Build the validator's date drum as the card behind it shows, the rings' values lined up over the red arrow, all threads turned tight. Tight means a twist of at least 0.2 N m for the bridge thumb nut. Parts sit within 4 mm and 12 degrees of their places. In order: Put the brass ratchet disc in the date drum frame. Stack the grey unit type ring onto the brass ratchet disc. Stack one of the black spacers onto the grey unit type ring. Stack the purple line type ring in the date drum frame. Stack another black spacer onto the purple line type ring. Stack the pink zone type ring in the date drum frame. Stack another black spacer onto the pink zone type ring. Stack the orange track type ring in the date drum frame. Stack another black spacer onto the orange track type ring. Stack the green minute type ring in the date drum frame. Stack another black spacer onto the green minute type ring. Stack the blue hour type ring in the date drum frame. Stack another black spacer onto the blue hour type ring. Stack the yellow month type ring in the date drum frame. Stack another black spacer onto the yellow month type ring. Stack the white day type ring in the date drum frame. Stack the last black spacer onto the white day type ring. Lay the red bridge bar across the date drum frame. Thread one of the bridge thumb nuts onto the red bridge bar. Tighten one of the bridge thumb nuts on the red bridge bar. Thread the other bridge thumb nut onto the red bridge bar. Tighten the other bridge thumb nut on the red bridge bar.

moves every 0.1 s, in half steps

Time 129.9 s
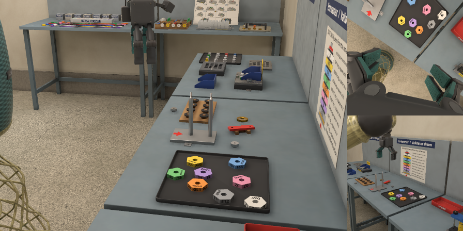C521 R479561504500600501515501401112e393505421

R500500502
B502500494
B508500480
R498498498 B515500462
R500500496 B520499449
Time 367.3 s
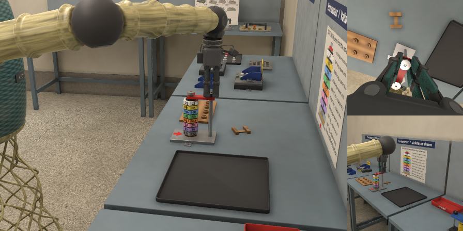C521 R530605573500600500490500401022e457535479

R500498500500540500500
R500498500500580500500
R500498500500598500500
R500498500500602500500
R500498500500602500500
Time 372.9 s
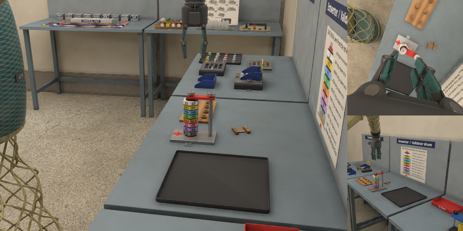C521 R515572576500600500600500499044e434481495

R500500500
hold
hold
hold
hold
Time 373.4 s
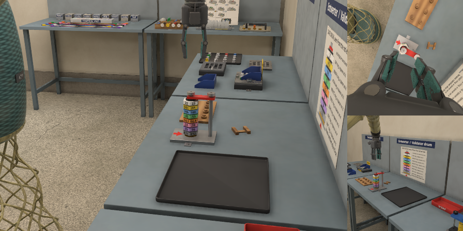C521 R515572576500600500600500499044e434481495

hold
hold
hold
hold
hold
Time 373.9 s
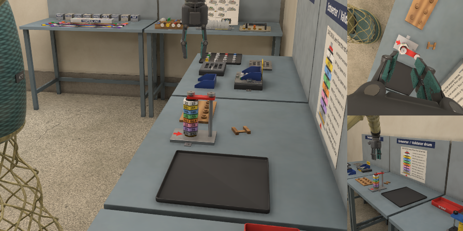C521 R515572576500600500600500499044e434481495

done
